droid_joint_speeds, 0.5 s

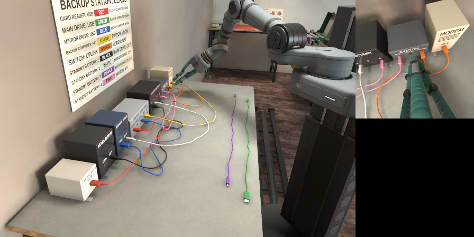R joints 42 47 66 87 -71 -43 19, 363 -649 87, 60 -43 -67, -23 -90 37, 18. Torso joints 832. Base. Camera 900 618 552, -35 -82 -45, -92 39 1

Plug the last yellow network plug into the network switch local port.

[-0.01, -0.02, 0.11, -0.08, 0.05, 0.00, -0.05, 1.00, 0.000, 0.000, 0.000, 0.000]
